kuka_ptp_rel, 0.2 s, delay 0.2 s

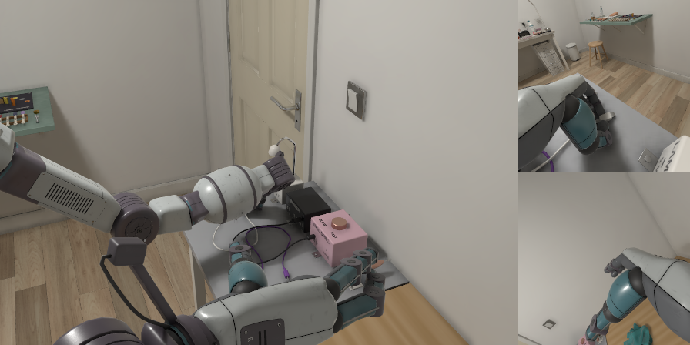R joints 33 68 3 121 -95 44 -101, 628 -307 611, 30 92 -26, 95 -31 2, 119, tips 21 -14 152, 30 130 154, 6 130 155. L joints 48 14 25 53 -43 -106 141, 631 674 -2, 11 36 -92, 98 -21 4, 4, tips 25 -39 133, 27 -75 135, 9 -54 92. Torso joints 551. Base. Camera 541 -753 994, 8 85 -51, 99 -10 -1

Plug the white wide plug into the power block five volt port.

R: PTP_REL {A1 -0.40, A2 0.04, A3 0.39, A4 0.04, A5 0.17, A6 -0.05, A7 -0.13}
L: PTP_REL {A1 -0.24, A2 -0.05, A3 -0.05, A4 1.30, A5 -0.12, A6 -0.80, A7 -0.70}
L: GRIP(0.0)
L: SET_thumb({thumb_x 1.7, thumb_y -4.3, thumb_z -2.9})
L: SET_index({index_x 0.6, index_y 6.0, index_z -2.7})
L: SET_middle({middle_x 0.0, middle_y 0.0, middle_z -3.1})
